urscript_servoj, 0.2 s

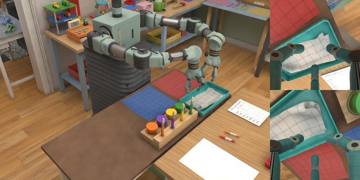R joints 90 7 -88 63 -124 106 -1, 596 -11 109, 5 6 -100, -92 -39 -7, 52, tips 0 -35 147, 29 17 147, -30 17 147. L joints 88 26 -84 66 -127 109 87, 618 169 110, 3 -8 -100, 14 99 -7, 52, tips 0 35 147, 29 -17 146, -29 -17 147. Torso joints 259. Base. Camera 1139 -1188 1009, -52 62 -59, 77 63 -1
servoj([1.5735, 0.1222, -1.5435, 1.0963, -2.1694, 1.8447, -0.0109]) # right
rq_move(161) # right
set_thumb([0.000, -0.035, 0.147]) # right
set_index([0.029, 0.017, 0.147]) # right
set_middle([-0.030, 0.017, 0.147]) # right
servoj([1.5320, 0.4507, -1.4597, 1.1502, -2.2095, 1.9077, 1.5179]) # left
rq_move(162) # left
set_thumb([0.000, 0.035, 0.147]) # left
set_index([0.029, -0.017, 0.146]) # left
set_middle([-0.029, -0.017, 0.147]) # left
set_torso([0.259])
set_base([0.000, 0.000, 0.0000])

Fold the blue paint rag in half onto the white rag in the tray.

servoj([1.5624, 0.1751, -1.5196, 1.2277, -2.2007, 1.8742, 0.1139]) # right
rq_move(154) # right
set_thumb([0.000, -0.036, 0.147]) # right
set_index([0.031, 0.018, 0.147]) # right
set_middle([-0.032, 0.018, 0.147]) # right
servoj([1.5274, 0.4322, -1.4484, 1.1540, -2.2310, 1.9295, 1.4151]) # left
rq_move(155) # left
set_thumb([0.000, 0.036, 0.147]) # left
set_index([0.031, -0.018, 0.146]) # left
set_middle([-0.031, -0.018, 0.146]) # left
set_base([0.000, 0.000, -0.0002])
